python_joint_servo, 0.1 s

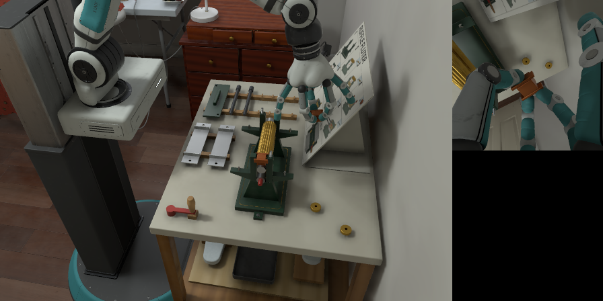R joints 5 18 98 -7 50 75, 645 -71 250, 23 -11 -97, 22 -96 16, 23, tips 0 -21 146, 90 -29 145, 11 16 145, -10 15 145, -89 -29 145. Torso joints 668. Base. Camera 614 -864 835, -18 72 -67, 98 20 -5
arm.servo_j([0.083, 0.320, 1.708, -0.119, 0.877, 1.309])
arm.gripper.move(0.023)
arm.move_thumb(0.000, -0.021, 0.146)
arm.move_index(0.090, -0.029, 0.145)
arm.move_middle(0.011, 0.016, 0.145)
arm.move_ring(-0.010, 0.015, 0.145)
arm.move_little(-0.089, -0.029, 0.145)
torso.move(0.668)
base.move(0.000, 0.000, 0.000)

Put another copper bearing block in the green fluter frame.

arm.servo_j([0.009, 0.227, 1.845, -0.147, 0.894, 1.504])
arm.gripper.move(0.008)
arm.move_thumb(0.000, -0.007, 0.139)
arm.move_middle(0.010, 0.006, 0.141)
arm.move_ring(-0.010, 0.004, 0.140)
